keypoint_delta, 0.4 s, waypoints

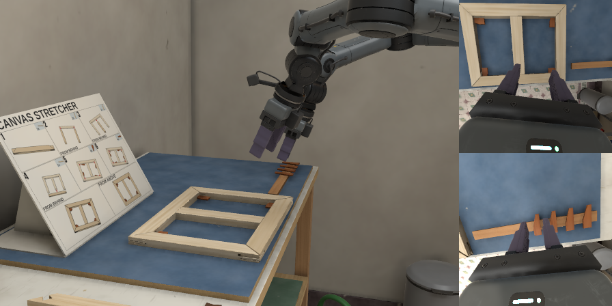R 166 377 1501, -33 94 9, 27 0 96, 31. L 81 275 1159, -37 91 20, 48 0 88, 59. Base. Camera 460, 0 24 97, 100 -1 0

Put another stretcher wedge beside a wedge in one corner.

R502545498501500502502500501 L500500500 B500500500
